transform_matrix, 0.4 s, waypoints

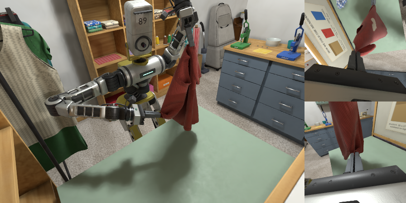R 395 -159 1009, 44 86 -26, 90 -42 11, 2. L 430 11 1310, 49 -14 -86, -63 62 -47, 2. Base. Camera 895 -536 1523, -67 47 -57, 61 79 -7
right matrix: 0.014 0.898 0.439 0.395 0.285 -0.424 0.860 -0.159 0.959 0.113 -0.262 1.009; gripper: 0.002
left matrix: -0.597 -0.632 0.495 0.430 -0.772 0.620 -0.140 0.011 -0.219 -0.465 -0.858 1.310; gripper: 0.002
base: 0.000 0.000 0.000

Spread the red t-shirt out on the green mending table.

right matrix: 0.008 0.908 0.418 0.391 0.225 -0.409 0.884 -0.137 0.974 0.087 -0.208 0.993; gripper: 0.016
left matrix: -0.640 -0.582 0.502 0.430 -0.708 0.701 -0.088 0.007 -0.300 -0.411 -0.860 1.311; gripper: 0.000
